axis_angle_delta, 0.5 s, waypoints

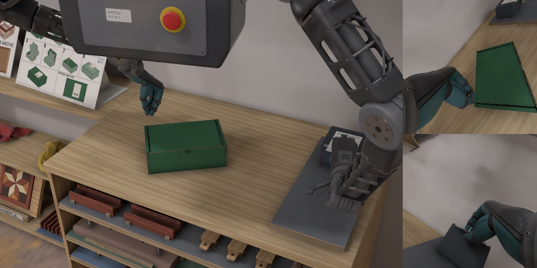R 305 -384 95, 85 5 -53, 53 3 85, 4, tips 15 38 125, 21 57 126, 4 57 126, -12 54 123. L 317 178 136, -18 12 -98, -79 57 21, 0, tips 15 -43 124, 21 -53 125, 4 -51 125, -13 -51 122. Base. Camera -904 -357 897, 81 24 -54, 28 -96 -2

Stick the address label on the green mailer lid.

right position: 0.1 0.0 -0.1; rotation: 0.41 0.89 -0.20 0.1; gripper: 0.0; thumb: 0.1 0.7 -0.3; index: -0.1 -0.8 -0.2; middle: 0.1 -0.5 -0.3; ring: 0.0 -0.4 -0.2
left position: 0.0 0.0 0.0; thumb: 0.1 -0.3 -0.1; index: 0.0 0.3 -0.1; middle: 0.0 0.1 0.0; ring: 0.0 0.0 0.0
base: 0.0 0.0 0.0
